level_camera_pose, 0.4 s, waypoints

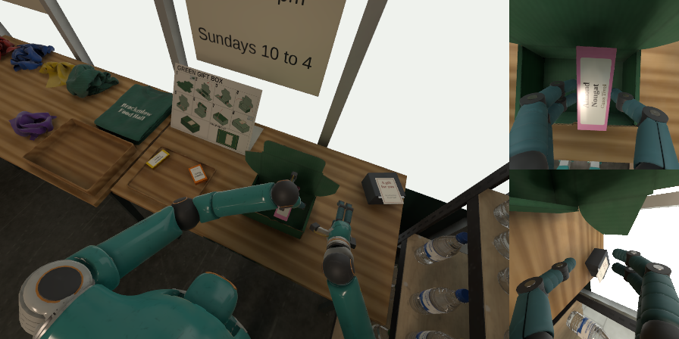R 284 733 320, 32 51 80, 20 -86 47, 53, tips 0 -36 145, 12 35 147, -12 34 146. L 128 777 393, 17 91 38, 91 0 -42, 45, tips 0 31 145, 12 -31 147, -12 -31 147. Base. Camera 904, 1 83 56, 100 -2 0
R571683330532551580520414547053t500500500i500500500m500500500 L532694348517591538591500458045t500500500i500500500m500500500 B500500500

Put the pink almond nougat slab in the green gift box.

Ri500500499 L536707349510597522591500460030t500491498i500507499m500508499
